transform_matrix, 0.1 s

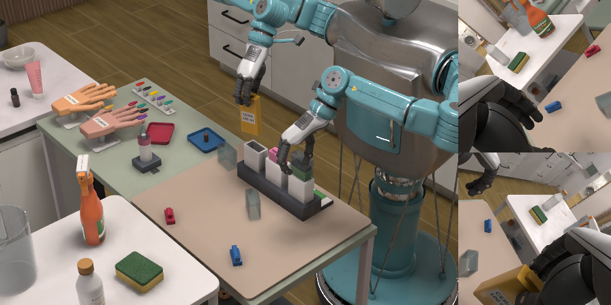R 494 -116 290, 4 -9 -99, 94 33 1, 18, tips 15 30 124, 21 63 125, 4 63 125. L 529 94 218, 0 1 -100, -99 16 0, 37, tips 15 -21 125, 21 -73 126, 4 -73 125. Base. Camera 1556 1146 1279, -51 -64 -57, -77 63 -3
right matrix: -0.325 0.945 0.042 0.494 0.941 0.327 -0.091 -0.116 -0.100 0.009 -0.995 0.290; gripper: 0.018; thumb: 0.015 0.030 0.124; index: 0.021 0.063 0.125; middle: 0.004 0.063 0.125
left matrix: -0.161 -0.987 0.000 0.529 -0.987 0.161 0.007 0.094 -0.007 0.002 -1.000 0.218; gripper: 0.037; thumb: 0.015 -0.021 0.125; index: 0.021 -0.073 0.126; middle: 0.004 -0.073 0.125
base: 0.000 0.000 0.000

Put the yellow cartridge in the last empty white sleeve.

right matrix: -0.179 0.984 0.016 0.470 0.980 0.179 -0.087 -0.133 -0.088 0.000 -0.996 0.278; gripper: 0.003; thumb: 0.017 0.053 0.117; index: 0.020 0.048 0.120; middle: 0.004 0.054 0.122
left matrix: -0.160 -0.987 0.000 0.529 -0.987 0.160 0.008 0.094 -0.007 0.001 -1.000 0.218; middle: 0.004 -0.073 0.126
